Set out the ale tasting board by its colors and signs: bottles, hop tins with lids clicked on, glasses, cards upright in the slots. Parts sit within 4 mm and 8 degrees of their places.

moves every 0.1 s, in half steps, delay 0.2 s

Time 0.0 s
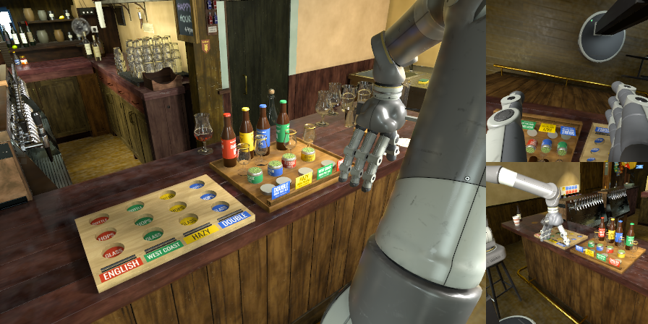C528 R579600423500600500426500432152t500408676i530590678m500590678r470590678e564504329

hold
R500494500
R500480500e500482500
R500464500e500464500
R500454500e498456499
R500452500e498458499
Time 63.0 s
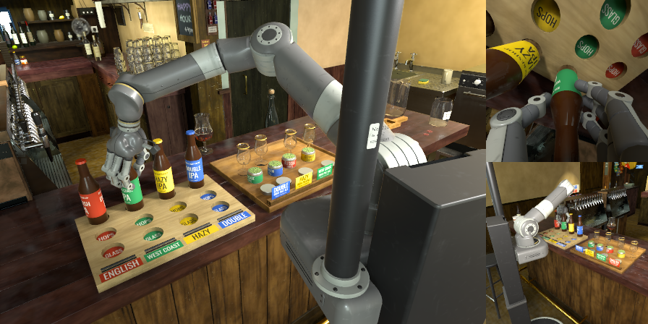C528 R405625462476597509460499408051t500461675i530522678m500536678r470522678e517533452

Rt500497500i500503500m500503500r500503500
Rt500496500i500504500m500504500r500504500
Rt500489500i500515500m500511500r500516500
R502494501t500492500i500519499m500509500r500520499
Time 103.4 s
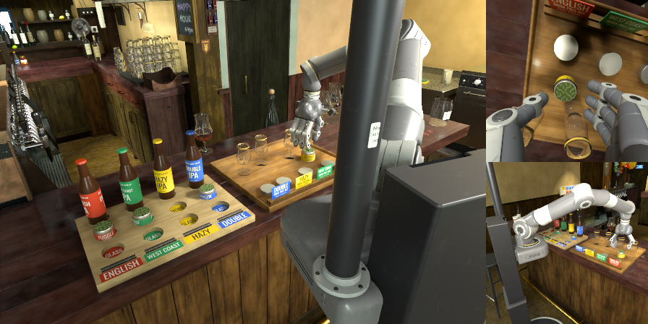C528 R561636546500600499430499428068t500453676i530545678m500545678r470545678e599535460

hold
hold
R500512500
R500528500
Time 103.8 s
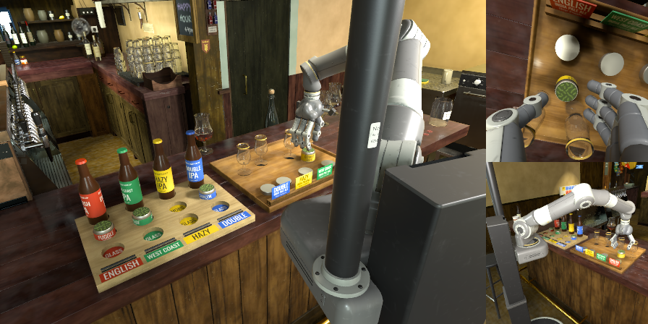C528 R561636546500600500430500428068t500453676i530545678m500545678r470545678e599535461

R500542500
R500548500t500503500i500497500m500496500r500497500
R501542498t500505500m500497500
R501530498t500503500i500497500m500497500r500497500
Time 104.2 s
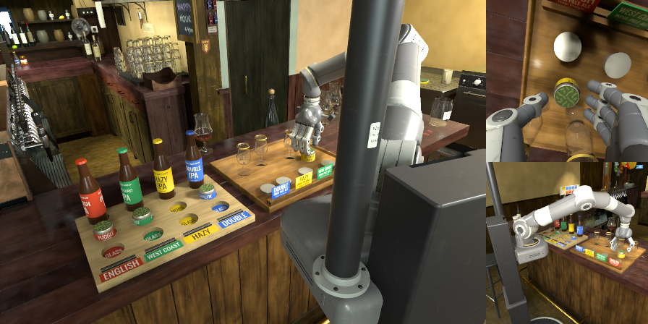C528 R561643546500600500430500428068t500453676i530545678m500545678r470545678e599538462

R500514500t500507499i500496499m500496499r500496499
Rt500501500i500499500m500499500r500499500
hold
Rt500498500
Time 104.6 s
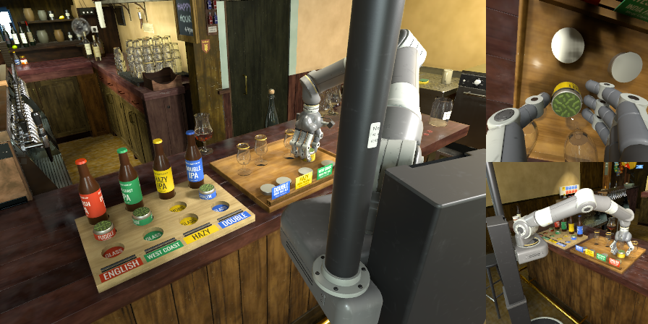C528 R561648546500600500430500428059t500458675i530541678m500541678r470541678e600541463

Rt500504500i500496500m500496500r500496500
Rm500495500r500495500
Ri500495500m500495500r500495500
Rt500501500i500495500m500499500r500495500
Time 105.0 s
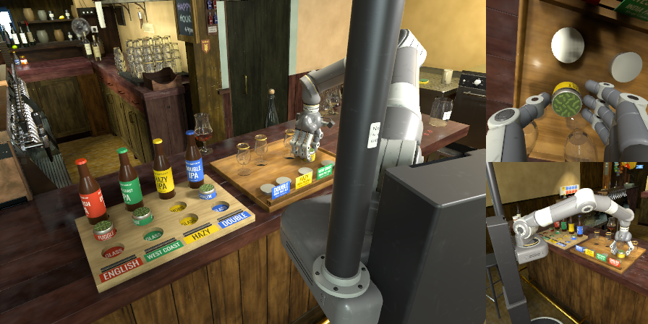C528 R561648546500600500430500428058t500459676i530540678m500540678r470540678e600541463

Rt500499500r500495500
Ri500495500r500495500
Ri500496500r500495500
Ri500496500r500495500
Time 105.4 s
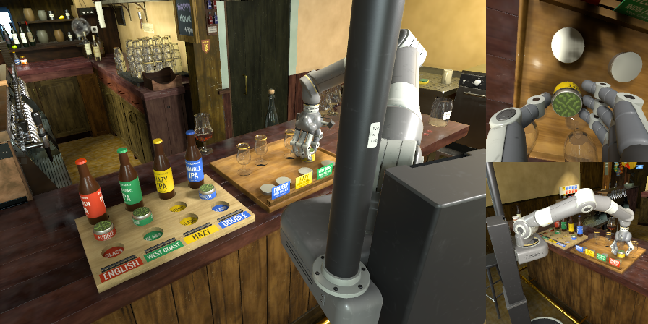C528 R561648546500600500430500428055t500460676i530534678m500539678r470534678e600541463

Ri500496500r500495500
Ri500496500r500495500
Ri500496500r500495500
Ri500496500r500495500
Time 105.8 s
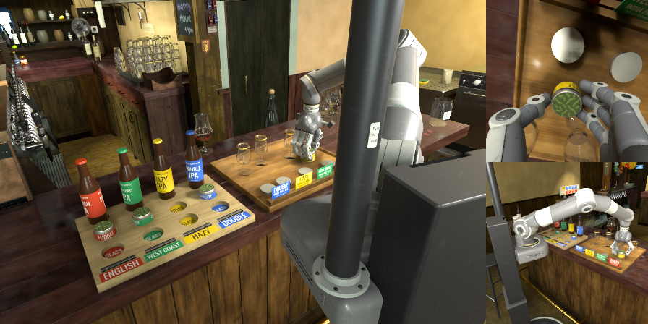C528 R561648546500600500430500428056t500459676i530530678m500539678r470528678e600541463

Ri500496500r500495500
Ri500496500r500495500
Ri500496500r500500499
Ri500496500r500501500
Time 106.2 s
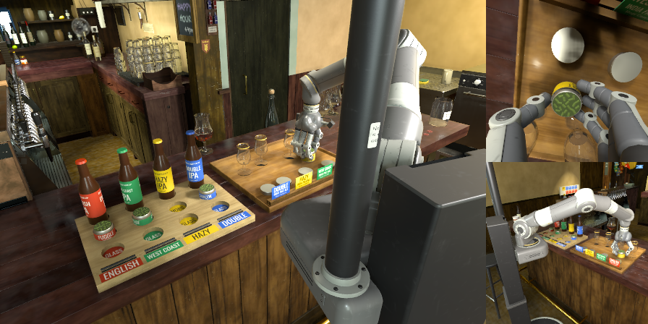C528 R561648546500600500430500428056t500459676i530525678m500538678r470523678e600541463

Ri500496500
Ri500496500
Ri500496500
Ri500501500r500499500
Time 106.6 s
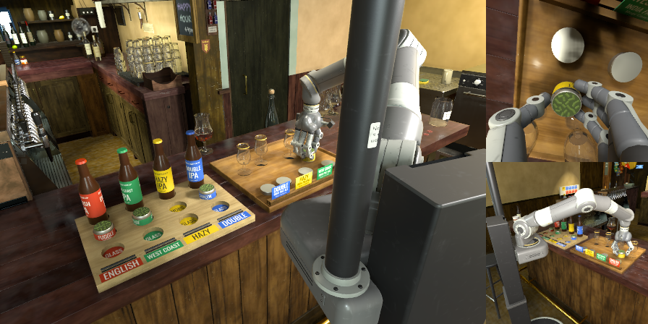C528 R561648546500600500430500428056t500459676i530521678m500538678r470524678e600541463

Rt500511498i500496499m500494499r500494498
Rt500521495i500491497m500489498r500489497
Rt500528492i500486495m500485497r500486495
Rr500486495
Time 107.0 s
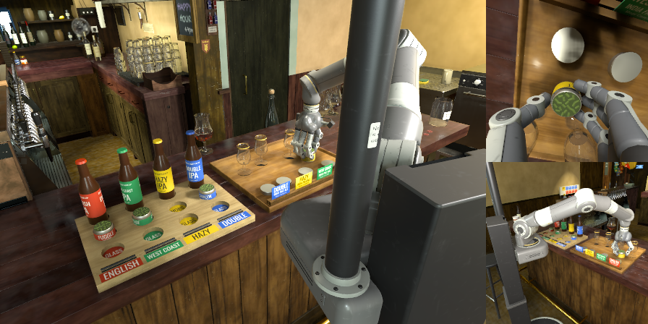C528 R561648546500600500430500428053t500460675i530520678m500537678r470523678e600541463

Rt500526492i500486495m500483496r500485495
hold
hold
R499482497
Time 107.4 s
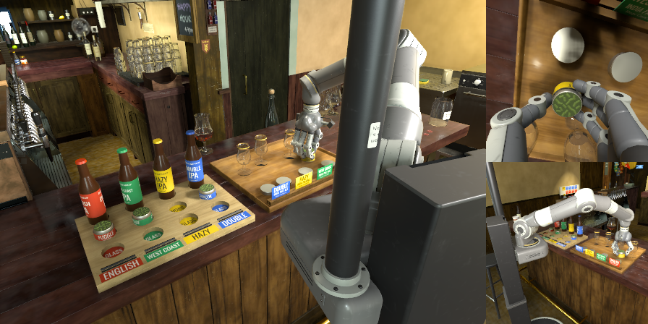C528 R561648546500600500430500428051t500462675i530519678m500537678r470522678e600541463

R495466493
R480468478e503476486
R463480459e504474484
R444488442e498466481
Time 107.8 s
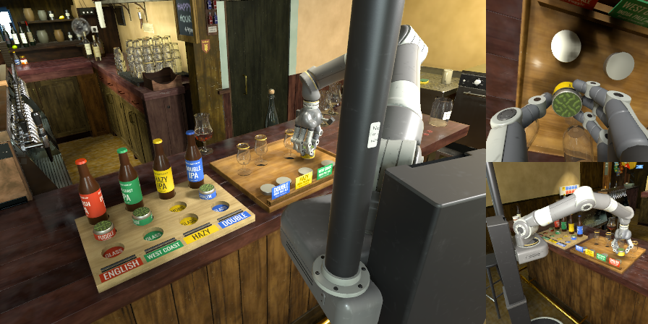C528 R560643545500600500430500428051t500462675i530518678m500537678r470522678e600539462

R432494430e493464483
R427496423e490466484
R427498423e487468487
R429498424e483472489
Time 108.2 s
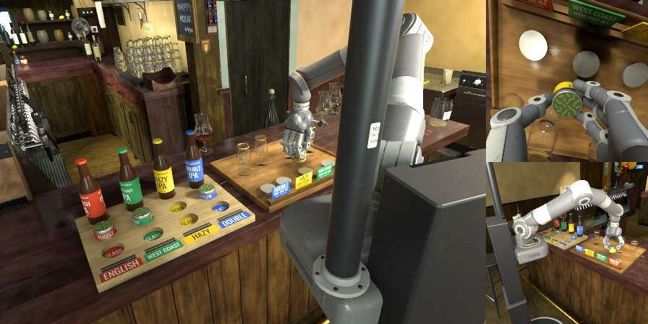C528 R547641531500600500430500428051t500462675i530518678m500537678r470522678e599532458

R428496425e480474490
R429498424e477478493
R429498424e474480494
R431498425500498500500e471480496
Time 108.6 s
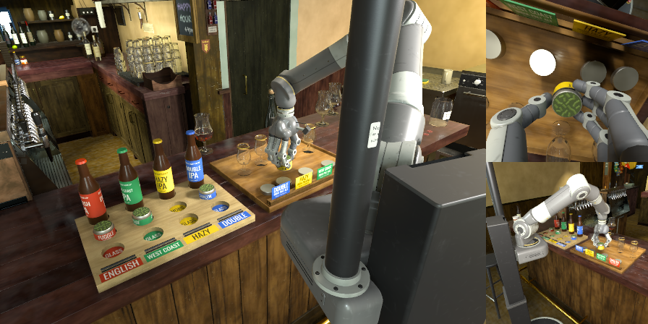C528 R531641514500600501430501428051t500462675i530518678m500537678r470522678e595525456

R429496424e468482497
R428496425e464486500
R429498424
R428498425
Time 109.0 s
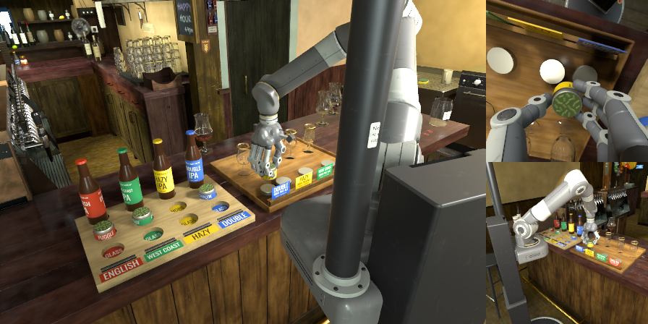C528 R515641497501600501431501428051t500462675i530518678m500537678r470522678e589520454

R428498425
R429498424497498501500
R429498424e454498506
R431496425e453500505
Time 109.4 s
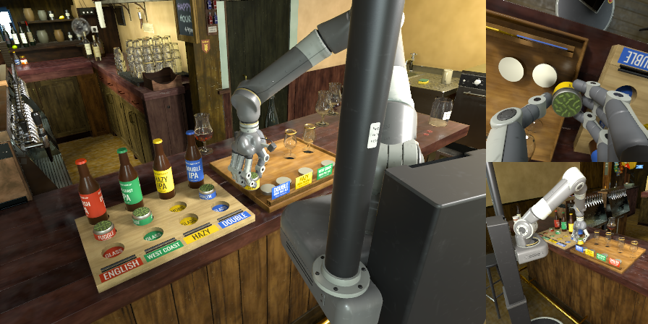C528 R499640480501600501431501428051t500462675i530518678m500537678r470522678e578517454

R430496426e445500503
R423498432e437504504
R415498441e429510507
R408498460e426518509
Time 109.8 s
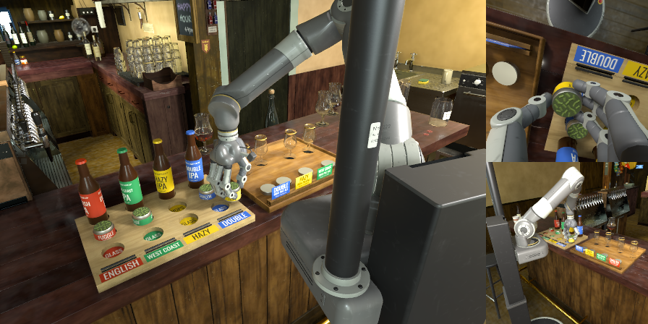C528 R483640463500600500431500427051t500462675i530518678m500537678r470522678e567516455

R402498477e421526509
R399498496e421534509
R399498509e425538507
R406498517502498501500e428538504
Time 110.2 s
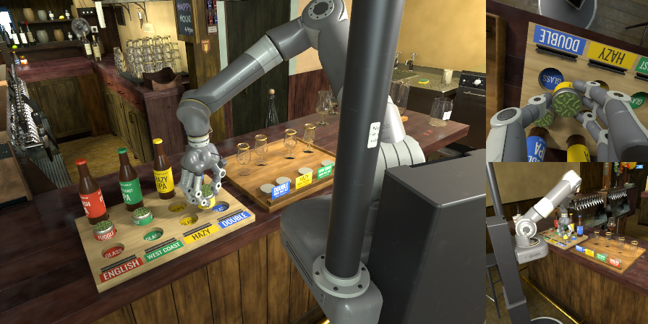C528 R462640456501600500431500427051t500462675i530518678m500537678r470522678e549520457

R419500519
R448510514
R474518507
R492512503
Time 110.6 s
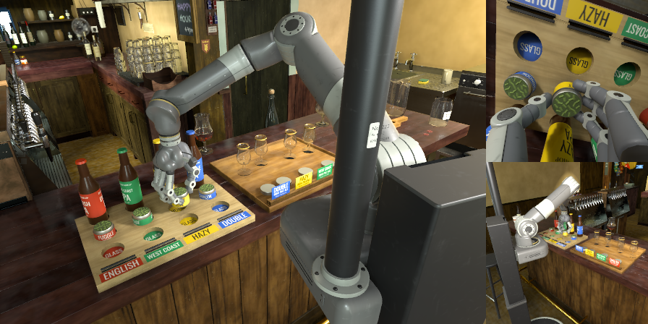C528 R442640459501600500432501427051t500462675i530518678m500537678r470522678e533529458

R499504502
hold
hold
hold
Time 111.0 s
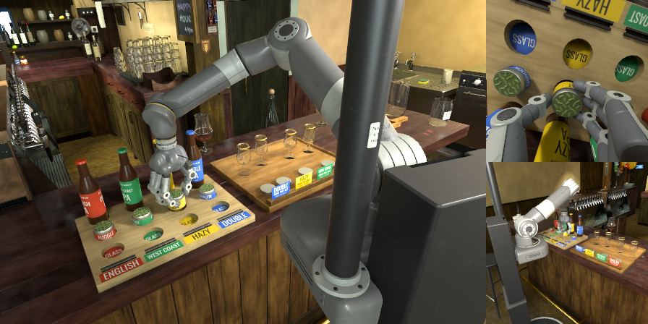C528 R440642460501600500432501427051t500462675i530518678m500537678r470522678e529531458

R502500501499500502500
R504504502496500503500
R504512502
R501518503
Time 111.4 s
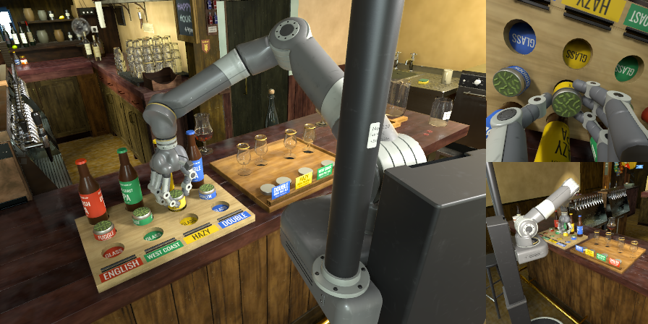C528 R440643460500600500432500427051t500462675i530518678m500537678r470522678e530531458

R500520500
R499518497
R501510498
hold
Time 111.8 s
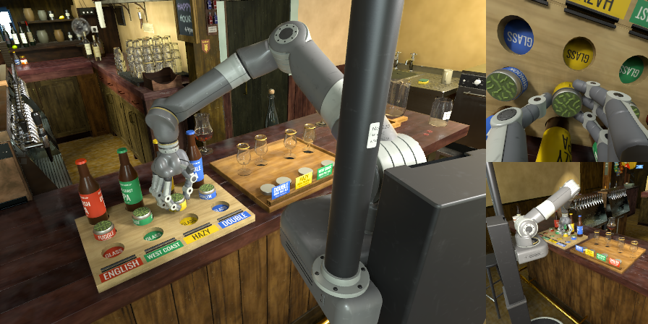C528 R440647460499600499432499427051t500462675i530518678m500537678r470522678e530534459

hold
hold
Rt500513497i500493497m500491498r500493498
R500498500t500501500i500499500m500499500r500499500
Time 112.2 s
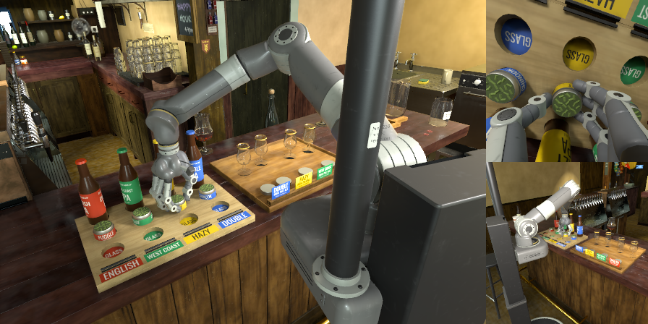C528 R440647460499600499432499427051t500462675i530518678m500537678r470522678e529534460

Rt500498500i500501500m500501500r500501500
Rt500498500i500503500m500503500r500503500
Rt500497500i500504500m500504500r500504500
Rt500493500i500513500m500508500r500513500
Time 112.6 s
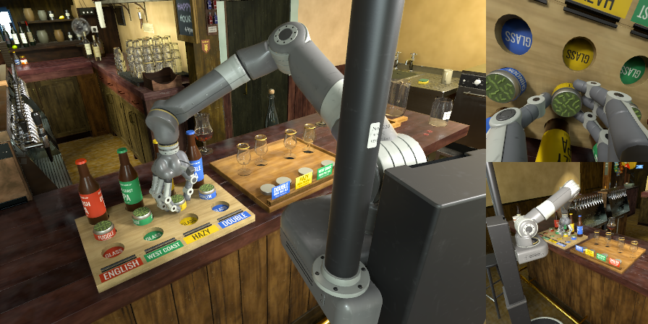C528 R440647460499600499432499427055t500460675i530520678m500538678r470523678e529534460

Rt500490500i500526500m500510500r500523499
R502496501t500493500i500526499m500508500r500522499
R502480501t500498500i500515500m500502500r500511500
R504464502t500501500i500504500m500497500r500502500
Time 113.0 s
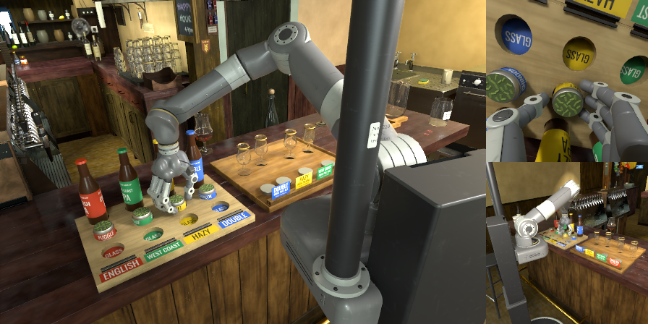C528 R440647460499600499432499427070t500453676i530537678m500546678r470539678e529534460

R512458504500506500500i500498500
R522462505500514500500i500498500
R532476507500524500500
R539488511501532498500e533482501
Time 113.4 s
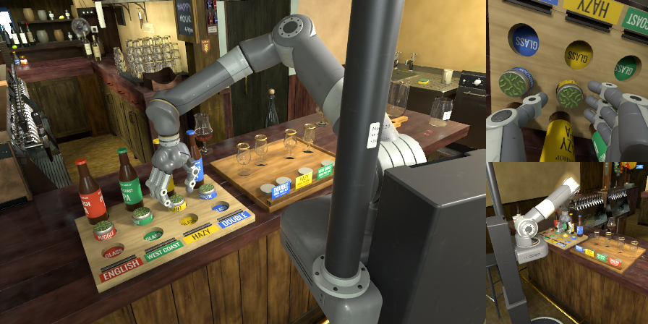C528 R442639461499600499430499429069t500452675i530545678m500545678r470545678e532530458

R546496512498536499500
R547498513498538499500
R550500512500536500500
R550500512500536500500
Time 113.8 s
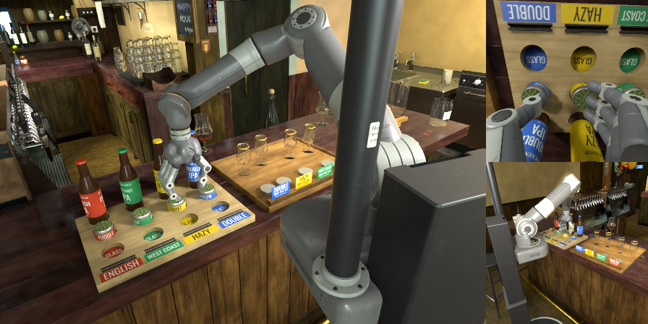C528 R451637463499600499414499449069t500453676i530545678m500545678r470545678e540525458

R549500514500538500500
R549500514501536498500
R549500514501536498500
R550498512500536500500e537486494
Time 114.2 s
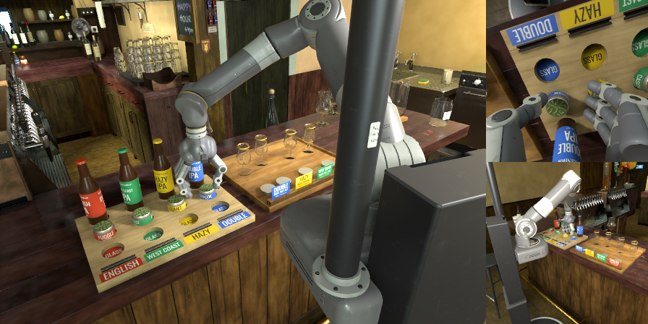C528 R462637466499600500403499476069t500453676i530545678m500545678r470545678e548520456

R550498512498536499500
R549500514498536499500
R548500515500538500500
R547500513500538500500
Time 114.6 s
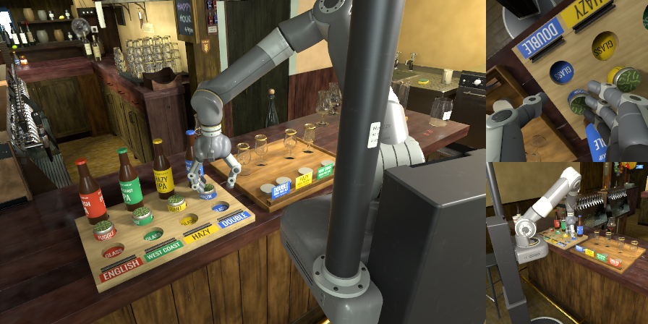C528 R473637469499600500400499504069t500453676i530545678m500545678r470545678e556516454

R548500515500536500500
R549500518500536500500
R548498520500536500500
R546500519498536499500
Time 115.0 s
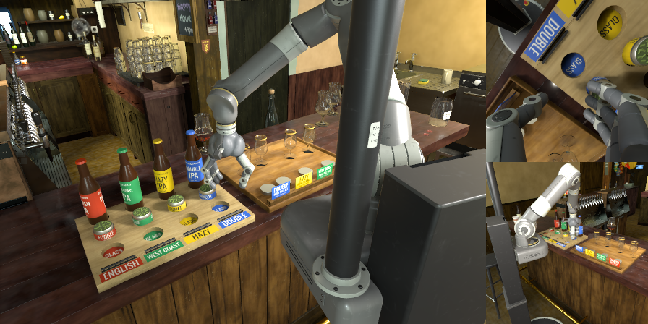C528 R484637472499600500405498532069t500453676i530545678m500545678r470545678e562512451

R546500519500536500500e525492490
R546500521501536498500
R545500523500536500500
R542500523500536500500
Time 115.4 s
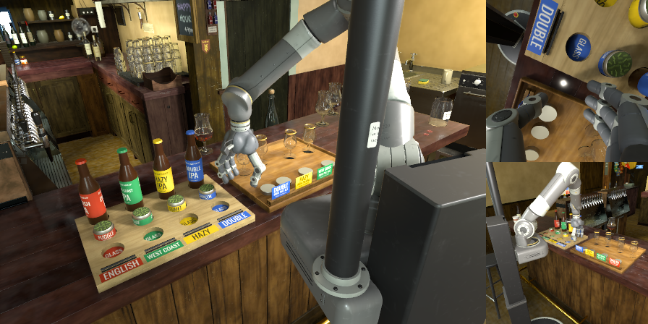C528 R495637477499600501418499558069t500453676i530545678m500545678r470545678e568509448

R544498524501536498500
R544498524500538500500
R545500527500538500500
R545500527500536500500
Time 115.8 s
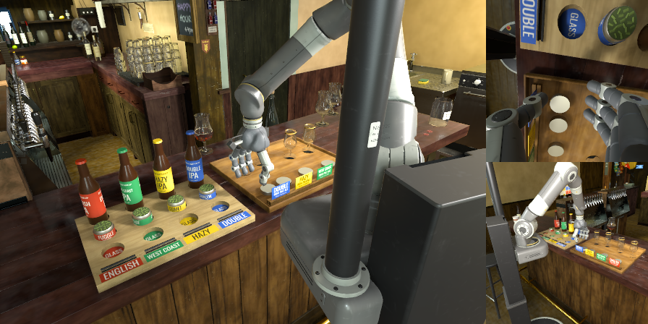C528 R504637482499600501438499578069t500453676i530545678m500545678r470545678e572506445

R542500528500536500500e519500494
R543500526500536500500e518500496
R543500526500536500500e514498494
R543498526500536500500e510496494
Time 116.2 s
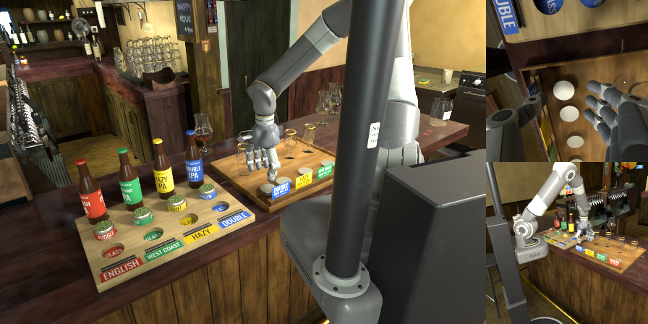C528 R514637488499600501463499593069t500453676i530545678m500545678r470545678e576505443

R543500526501536498500e510498494
R543500526501536498500
R541500525500536500500
R537500523500532500500
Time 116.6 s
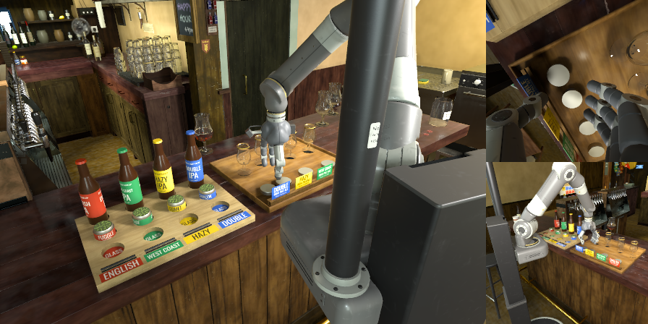C528 R524637494500600501491499600069t500453676i530545678m500545678r470545678e579504441

R528508516500522500500
R513514509500512500500
R505510503
R502502501
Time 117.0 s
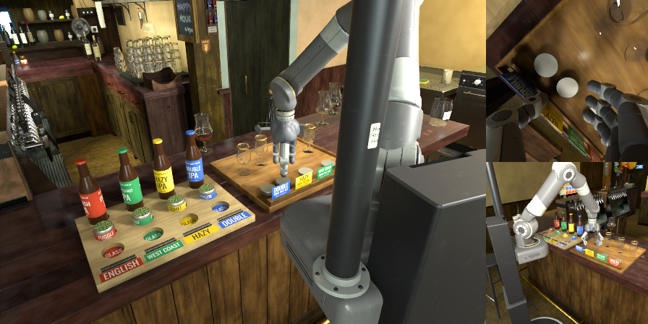C528 R531638498500600501512499599069t500453676i530545678m500545678r470545678e581505441

hold
hold
hold
R498520499
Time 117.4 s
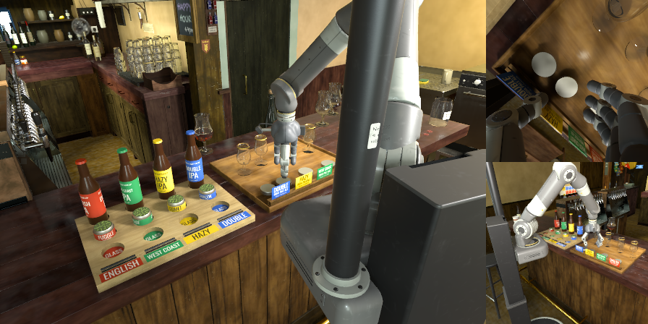C528 R531639499500600501513499599069t500453676i530545678m500545678r470545678e581505442

R498540499
R499550502
R499550502500502500500
R500540500
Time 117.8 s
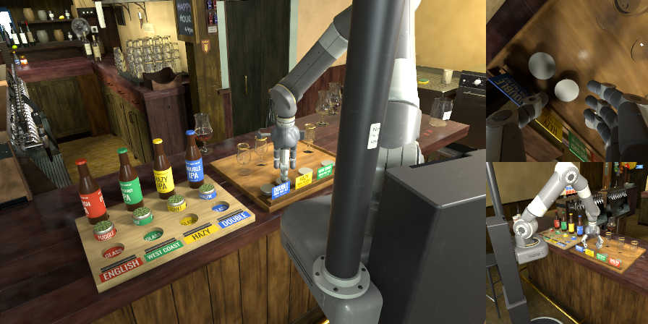C528 R531644499500600501513499599069t500453676i530545678m500545678r470545678e581507444

R500526500
R501512498
hold
hold
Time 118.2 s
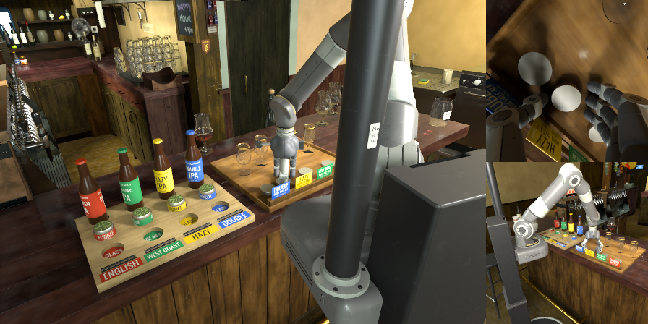C528 R531652499500600501513499599068t500453676i530544678m500545678r470545678e579512449

hold
R500500500t500504500i500496500m500496500r500496500
Rt500505500i500495500m500495500r500495500
hold
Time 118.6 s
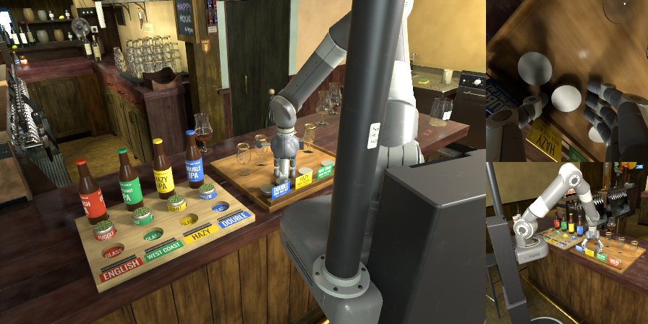C528 R531652499500600501513499599069t500453675i530544678m500545678r470545678e579512449

Rt500505500i500495500m500495500r500495500
Rt500505500i500495500m500495500r500495500
Rm500495500
Rt500505500i500495500m500495500r500495500
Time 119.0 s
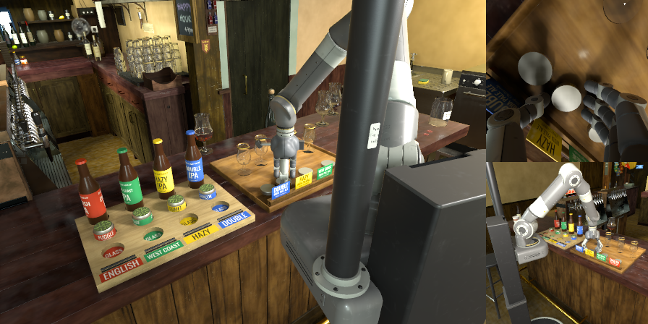C528 R531652499500600501513499599060t500457676i530540678m500541678r470540678e579512449

Rt500505500i500495500m500499500r500495500
Rt500499500
Rt500499500i500496500r500495500
Ri500496500r500496500
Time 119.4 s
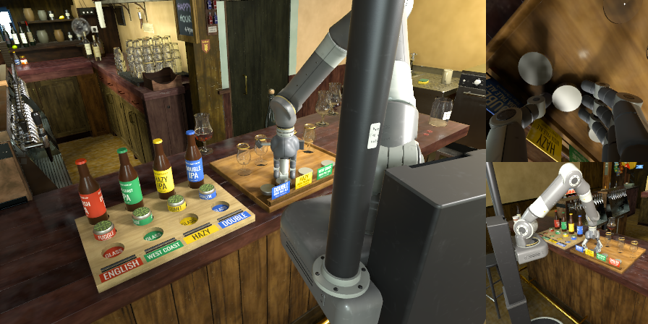C528 R531652499500600501513499599054t500460676i530533678m500538678r470534678e579512449

Ri500496500r500496500
Ri500496500r500496500
Ri500496500r500496500
Ri500496500r500496500
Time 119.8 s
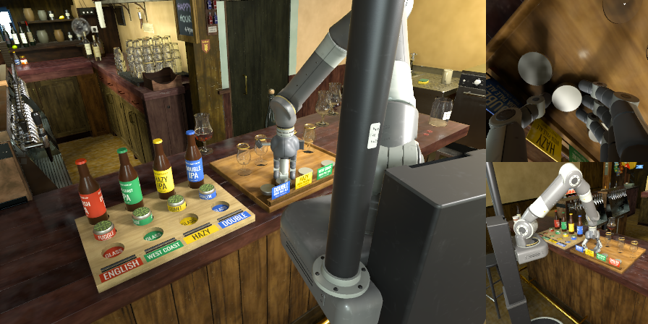C528 R531652499500600501513499599055t500459676i530529678m500538678r470529678e579512449

Ri500496500r500496500
Ri500496500r500496500
Ri500496500r500496500
Ri500501500r500496500
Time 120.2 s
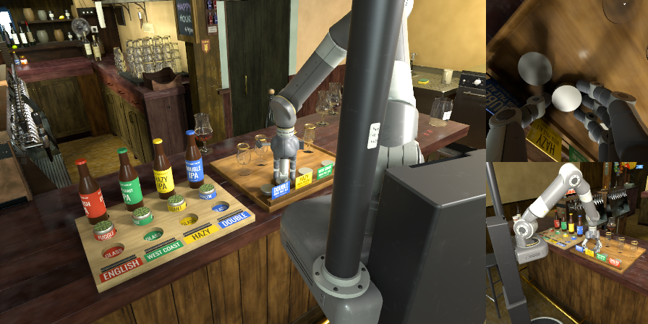C528 R531652499500600501513499599055t500459676i530525678m500538678r470524678e579512449

Rr500496500
Rr500496500
Ri500499500r500501500
Rt500503500i500498500m500498500r500500499
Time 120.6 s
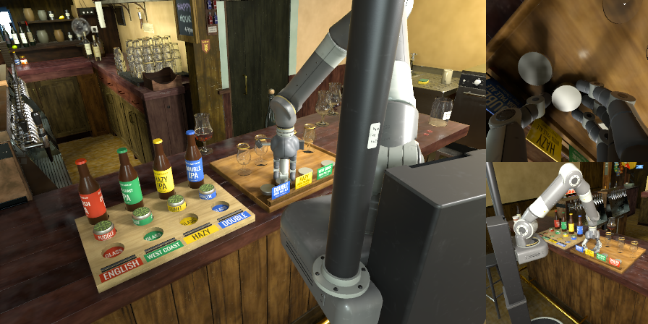C528 R531652499500600501513499599055t500459676i530525678m500538678r470520678e579512449

Rt500504500
Rr500499500
R500506500r500498500
R502508501i500498499m500498499e504506506
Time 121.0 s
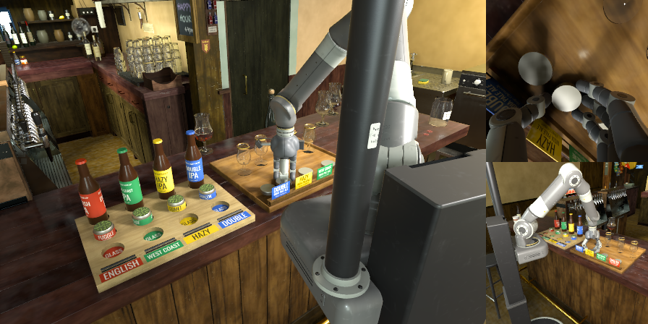C528 R531652499500600501513499599054t500460676i530525678m500537678r470521677e579512449

R502510501e504506506
Rm500497500e500504504
hold
hold
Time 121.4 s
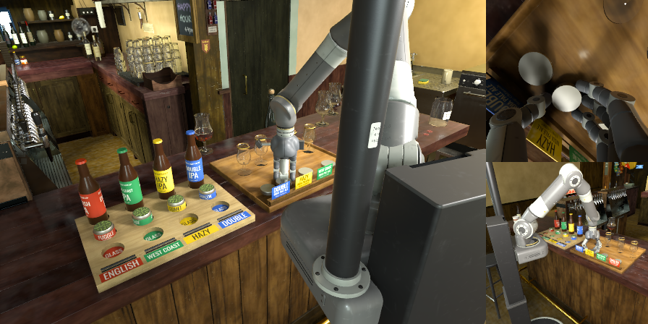C528 R531652499500600500513500599054t500460676i530524678m500537678r470520678e580512450

R500490500
R498472499
R494458495
R485456486500496500500
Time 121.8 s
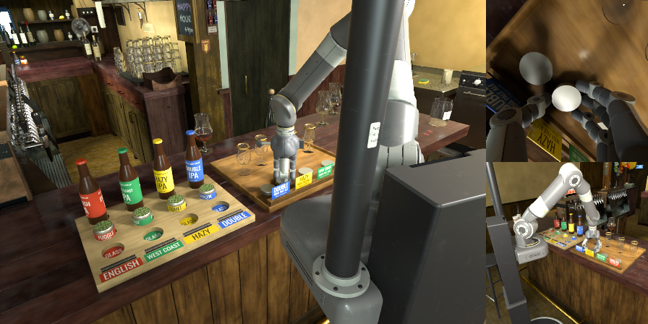C528 R531650499500600501513499599054t500460676i530524678m500537678r470520678e580512449

R467466477500484500500
R450480466500474500500e487490491
R431488454500468500500e477494497
R421494444500464500500e468496502
